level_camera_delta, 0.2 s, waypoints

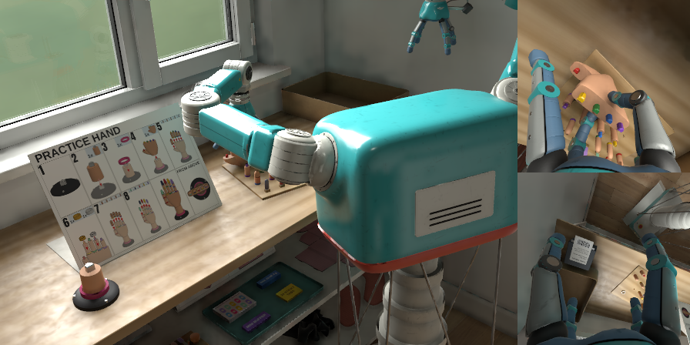R 467 469 1643, 0 100 0, -94 0 -35, 126, tips 0 -73 123, 72 0 123, 0 72 123, -72 0 123. L -95 711 1592, -1 100 0, -49 0 87, 21, tips 0 17 122, 90 0 114, 0 -18 122, -93 0 111. Base. Camera 797, -3 46 89, 100 7 0

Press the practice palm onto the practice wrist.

R500500500500500500500 L499491500500500500485t500468474i497500502m500543458r504500504 B500500500
